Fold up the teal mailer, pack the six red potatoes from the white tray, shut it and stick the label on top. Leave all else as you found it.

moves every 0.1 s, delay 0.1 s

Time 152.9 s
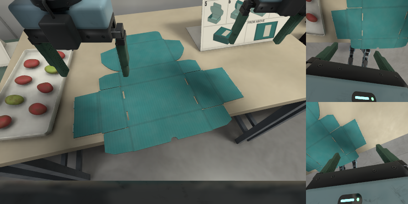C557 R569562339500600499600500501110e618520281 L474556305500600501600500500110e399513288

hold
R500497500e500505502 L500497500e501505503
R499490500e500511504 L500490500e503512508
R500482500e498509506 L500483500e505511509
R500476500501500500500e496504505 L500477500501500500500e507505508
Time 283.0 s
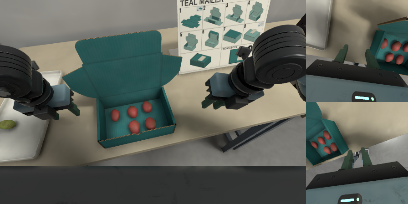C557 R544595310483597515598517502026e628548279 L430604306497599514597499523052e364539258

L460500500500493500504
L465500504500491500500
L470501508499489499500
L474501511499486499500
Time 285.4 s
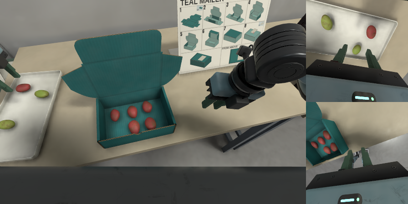C557 R544595310483597515598517502026e627548279 L371607342498600502485498599056e368539266

L483501518500482499500
L482501518500482499500
L484506515499483499500
L486515512499486499500
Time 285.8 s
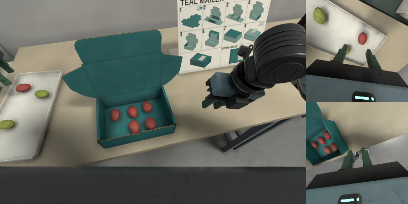C557 R544595310483597515598517502026e627548279 L364607350500600501458499591056e374541275

L491515509500491500500
L496507504
L499501501
hold
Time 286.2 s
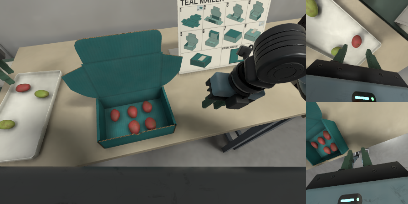C557 R544595309483597515598517502026e627548279 L361612353500600500448500586056e377544279

hold
L499515500
L498529500
L499532500
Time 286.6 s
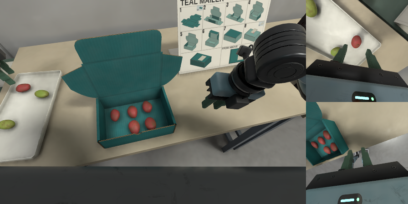C557 R544595310483597515598517502026e627548279 L360617353500600500449500586056e378547280

L500526500
L500522500
L500519500
L500511500
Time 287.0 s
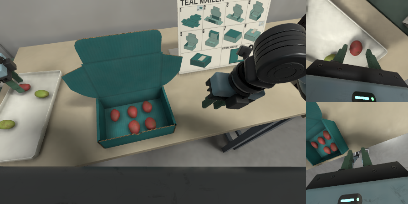C557 R544595310483597515598517502026e627548279 L360628353500600500449500586056e380552282

hold
hold
L500500500500499500471
hold
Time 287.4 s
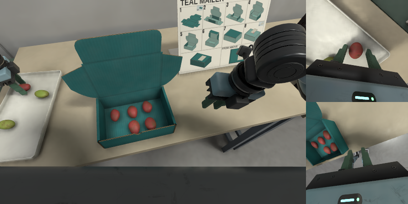C557 R544595310483597515598517502026e627548279 L360629353500600500448500586049e380553282

L500500500500500500500
hold
hold
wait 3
L500478500
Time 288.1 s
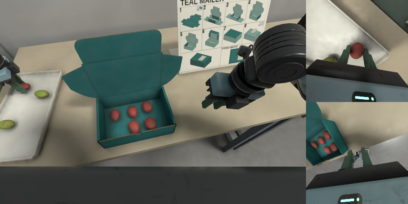C557 R544595310483597515598517502026e627548279 L360629353500600500448500586038e380553282

L501457499500501500500
L504455496500503500500
L507466493500507500500e488477487
L511479489500512501500e486484484
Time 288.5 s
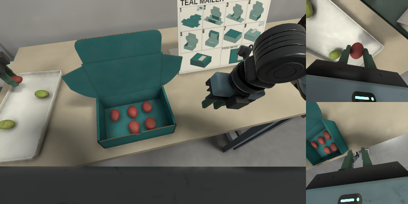C557 R544595310483597515598517502026e627548279 L361614352500600501451499587038e375543276

L515490485500515501500e485491480
L518496483500517501500
L518497484501518501500
L518498483500518501500
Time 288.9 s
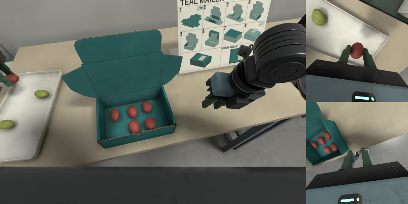C557 R545595309483597515598517502026e628548279 L368609346498600502473498596038e369540268

L518497483500518501500
L518497483500518501500
L518498483500518501500
L518498483500518501500
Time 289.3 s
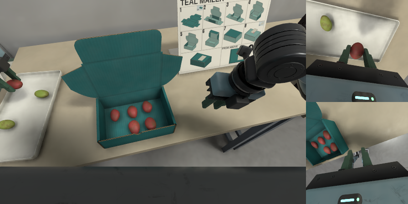C557 R544595309483597515598517502026e627548279 L376608338496600503501497600038e365539260

L518497484500518501500
L518497484500518501500
L518498483501518501500
L518498483501518501500
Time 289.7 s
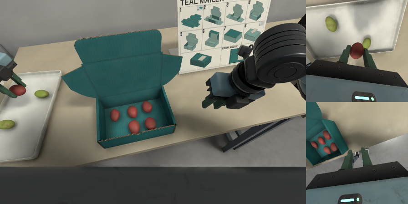C557 R544595309483597515598517502026e627548279 L384607331495600505528496596038e362540255

L519497483500518501500
L519497483500518501500
L518498483500518501500
L518498483500518501500
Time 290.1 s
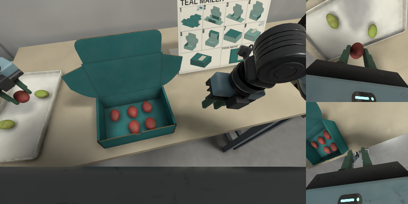C557 R544595309483597515598517502026e627548279 L392606323495600508554496584038e360540250

L518498483500519501500
L518497484500518501500e497497493
L519497484500518501500
L519497483501518501500
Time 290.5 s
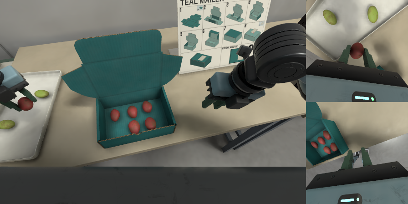C557 R545595309483597515598517502026e627548279 L400605316495599510575497566038e359540247

L518498483501518501500
L519498484500518501500
L521498485500517501500
L525498486500515501500
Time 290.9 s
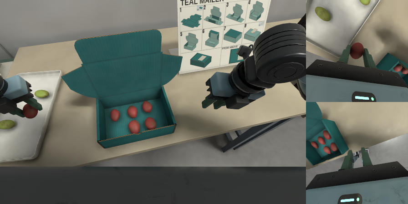C557 R545595310483597515598517502026e627548279 L408604309496599512590498543038e359540245

L529499488500512501500
L533500492500510501500
L538500494500508500500e511490530
L543501496500505500500e516489537
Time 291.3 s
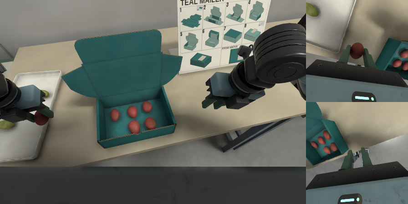C557 R545595309483597515599517502026e627548279 L422604304497599513596500526038e362538254

L547500499500503500500
L550502500
L552503501
L553502502e540494548
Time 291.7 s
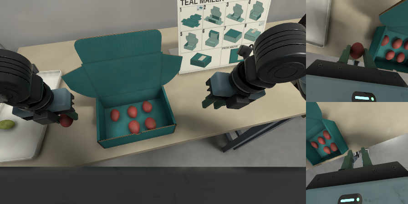C557 R544594309483597515599517502026e627548279 L443604303497599513597500523038e374535275

L553502501e546494545
L552502501501500500500
L549502502
L530501501
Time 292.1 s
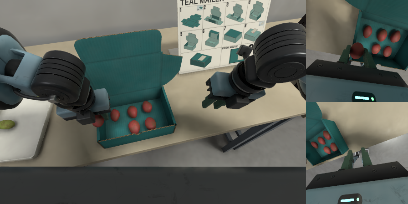C557 R544595309483597515599517502026e627548279 L466605304497599514597500523038e395534294

L510500500
hold
hold
hold
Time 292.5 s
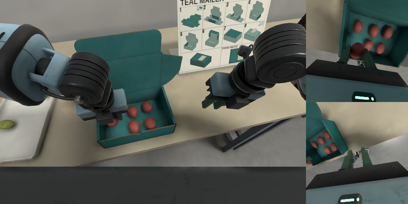C557 R545595309483597515599517502026e628548279 L471605304497599514597500523038e397534295

hold
L500519500
L500538499
L499544499e505523504
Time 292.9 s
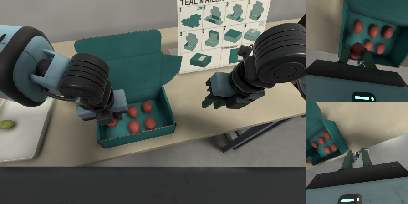C557 R544595310483597515598517502026e627548279 L471611304497599513597500523038e398540296

L500538500
L500530500
L500523500500500500512
L500513500
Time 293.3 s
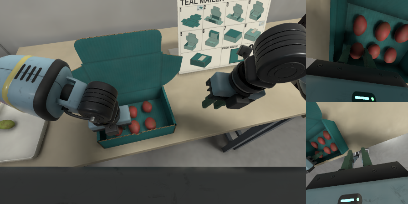C557 R544594309483597515598517502026e627548279 L471627304497599513597500523039e400547297

hold
hold
R499499501499501500514 L500496500
R491491504497507502500 L500477500
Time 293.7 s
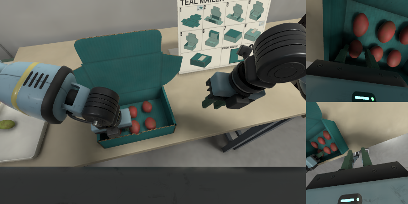C557 R544594309483597515598517502027e627548279 L471629304497599513597500523050e400548297

R482483507494513504500 L500457500
R478479509493515505500 L499449499500499499500e492468495
R478479509493516505500 L498450498499498497506e487470491
R478479509493516506500 L496454497498496493500e478477484
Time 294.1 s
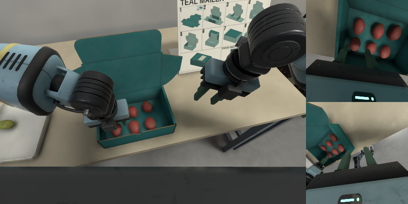C557 R537587313479597510596522482040e620545286 L471610304498599514597498524050e396536294

R478479510492516506500 L494458495497493490500
R477478510492516505500 L493461494497491487500
R478479510493516505500 L492463494496491485500
R478478510493516505500 L491462493496490485500
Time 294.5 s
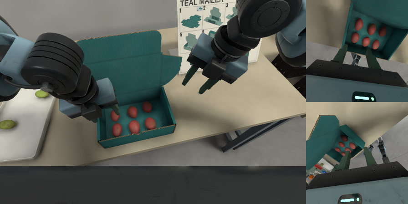C557 R527578317473596504586526456040e613542292 L468593302514599510592484534056e382531283

R478479509493516505500 L492462493496490485500
R478479509493516505500 L492462493497490485500
R478479510493516506500e491496506 L491462494497490485500e475497466
R478479510493516506500e484489508 L491462494496490485500e479498466
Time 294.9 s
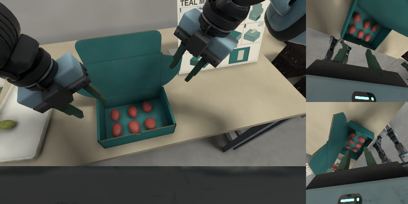C557 R518569321467594501570526434040e605539297 L464576299534593509580466549056e370530269

R478479510493515505500 L492462494496491485500e480501467
R478478511493515505500 L492462494496491484500e483504468
R479478510493515505500 L492463495497491485500
R487488506496509503500 L495478497498494491500
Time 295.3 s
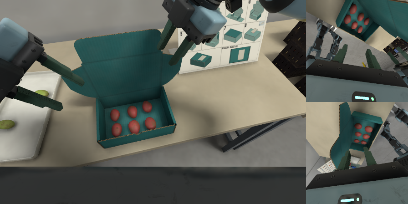C557 R508559325459591500551522417040e597533300 L461558296554583511562452561056e363531255

R496496502499503501500 L498493499
hold
hold
L500500500
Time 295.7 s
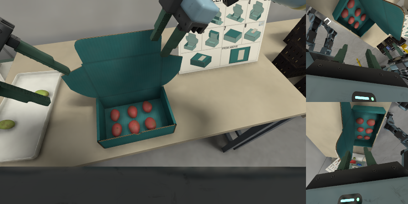C557 R506557326458591500545521413040e596533300 L459554295558581512558449564056e362531253

hold
R500501500
R500501500
hold
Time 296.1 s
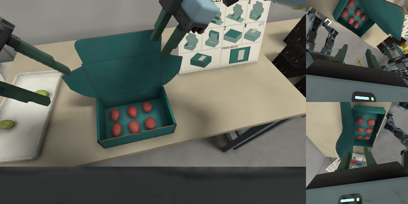C557 R506557326458591500546521413040e597533300 L460554295558581512558449564056e362531253

hold
B498498505
B493494519
B487489537
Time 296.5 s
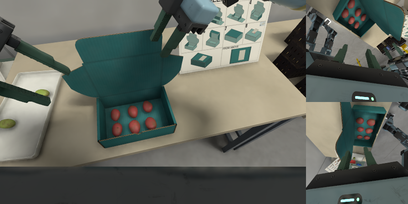C557 R506557326458591500546521413040e597533300 L460554295558581511558450564056e363531253

B483484551
B481482557
B481483554
B485486544
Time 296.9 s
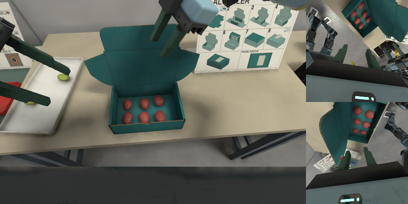C557 R506557326458591500546521414040e596533301 L460554295558581512558449564056e362531254

B491491527
hold
hold
hold
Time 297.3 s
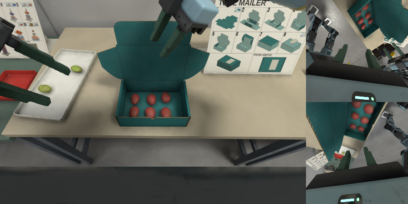C557 R506557326458591500546521413040e596533300 L460554295558581512558449564056e362531253

hold
hold
hold
hold
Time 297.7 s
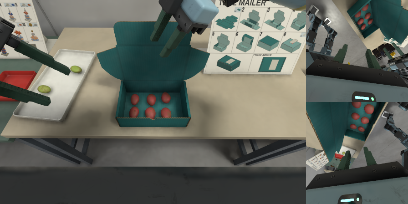C557 R506557326458591500546521414040e597533300 L460554295558581512558449564056e362531253

R494496511497506502500 L494511512495497495500
R489491521493513505500 L489521524489494490500
R485490526491515506500 L486526530487493487500
R484490526491515506500 L486525530488493487500
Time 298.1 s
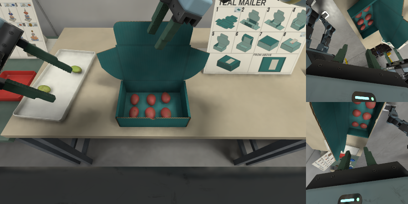C557 R502554333453588499531515406040e592532302 L456562303567574506547452574056e361536252

R485490526492515506500 L486524529488493488500
R485490526492515505500 L486524528488493488500
R485491526492515505500 L487524529487492488500
R485491524493514505500 L486524530487492488500
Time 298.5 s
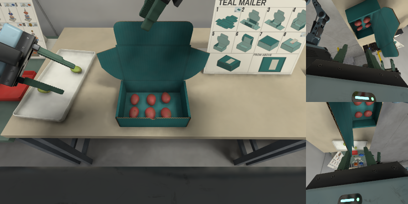C557 R495549345445584499508504400040e583532304 L450572316579561501530461587056e361542253

R491494515496509504500 L487524530488493488500
R497498505 L488522530488493488500e507509516
R501500501500501500500 L491517532488493489500
L494511534487493489500
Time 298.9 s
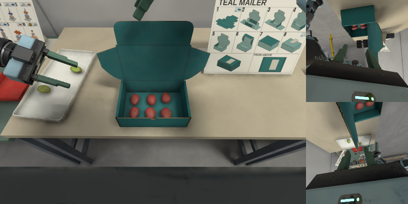C557 R492548349443582500500500400040e580531305 L444581330589546499514474595056e364547260

L498506536486494489500
L502501540486494490500
R500500500 L507497542487494491500
L512495542489495492500
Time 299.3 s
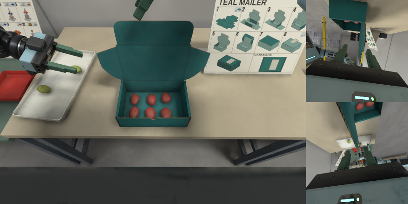C557 R493548349443582500500500400040e581531305 L445582347595531499503493600056e373552274

L519496544493497495500
L522498543497499498500e541502539
L516500526
L506499509
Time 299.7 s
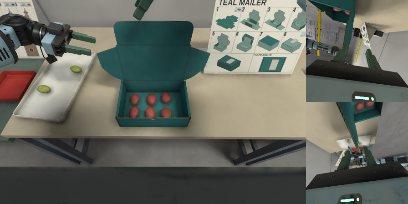C557 R492548349443582500500500400040e580531305 L452581363597526499501500600056e388554288

hold
hold
R496510500
R492520501e498507501 L502500500
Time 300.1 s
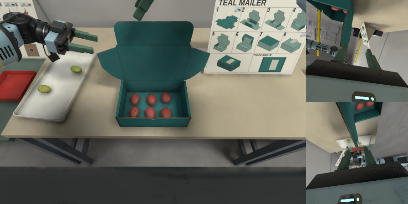C557 R492549349443582500500500400040e580532305 L453581364597526500500500600056e388554288

R490524501 L505501500
R490522501 L509501500
R490523501 L511501500
R491521501500499500460 L511499501
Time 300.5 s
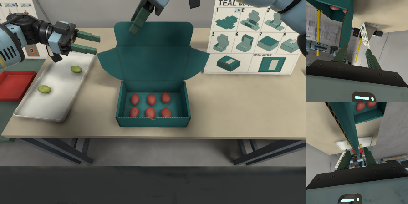C557 R487560349443582500500500400040e578537306 L456582364597526500500500600056e389555289

R495513500 L511500501
L512500500
R500500500 L512500500
L511500498
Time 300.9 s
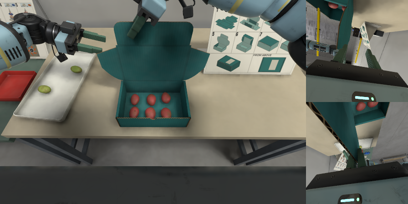C557 R486563349443582499501500400003e577539306 L461582364597526500500500600056e390555290

L508501488
L504501477500499500500
R500500500 L506500473
L512500474
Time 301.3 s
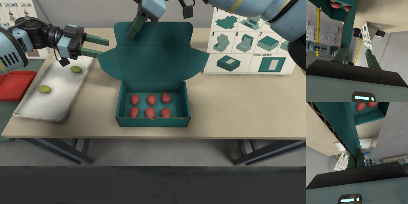C557 R486563349443582499501499400002e578539306 L464582356596526501499500600055e384555284

L520500478
L526500484
L529501491e505498506
L530501497500501500460
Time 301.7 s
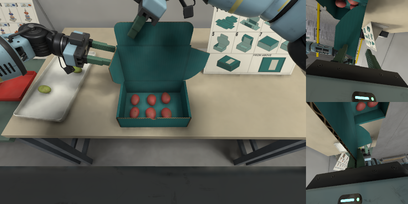C557 R486563349443582499501499400002e578539306 L474582349597526501499500600056e382554283

L527501501500500500460
L522500504500500500460
L514500504500500500461
hold
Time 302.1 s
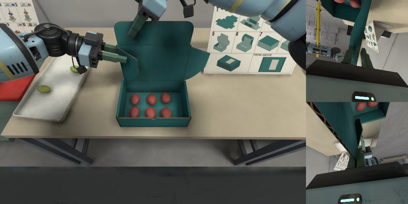C557 R486563350443582499501500400002e578539306 L483582349597526500500500600010e386555287

L502500501
L502500501
L503500501
hold
L504500500
hold
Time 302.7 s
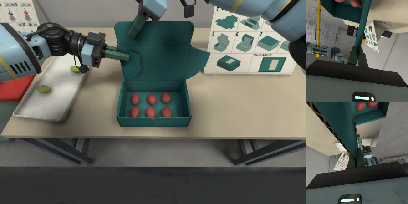C557 R487563349443582499501500400002e578539306 L483582350597526500501500600006e387555287

L504500500
hold
hold
R497500500500501500522
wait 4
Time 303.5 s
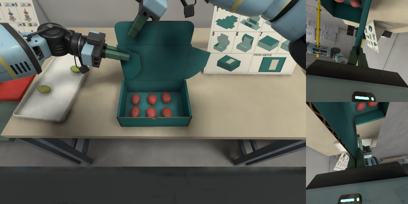C557 R486563349443582499501500400009e578539306 L484582349597526499501500600006e387555287

R499500500
hold
hold
R506490501
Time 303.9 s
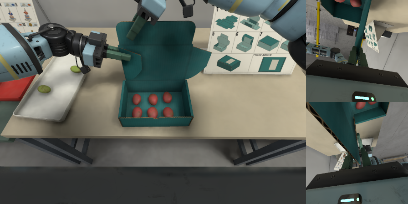C557 R486563349443582500500500400024e577539306 L484582349597526500500500600006e387555287

R515473501
R524467502500500502500e516484496
R532475503500500503500
R540486505500500504500
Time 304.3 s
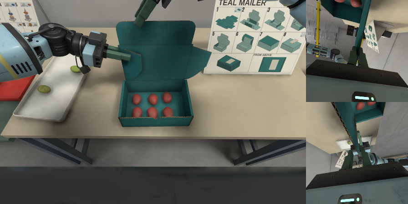C557 R496551350441581500500500400024e584534304 L484582350597526500500500600006e387555287

R545495506500500505500
R547500507500500506500
R547501507500500506500
R546503507499500506500e530509487
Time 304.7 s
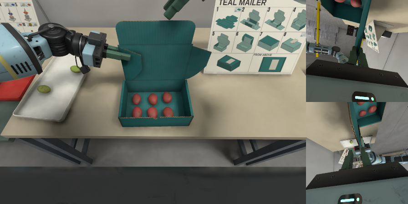C557 R516550353434575500500501400024e599539300 L484582349597526500500500600006e387555287

R544506506499500506500
R539512505500500506476
R533519504500500506500
R527526503500500506500
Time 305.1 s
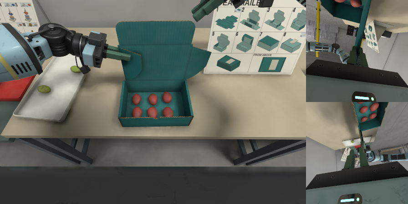C557 R533555355427569500500500400000e610545294 L484582350597526500500500600006e387555287

R522532503500500506500
R519534502500500507500
R518536502500500507500
R515537501500500506500
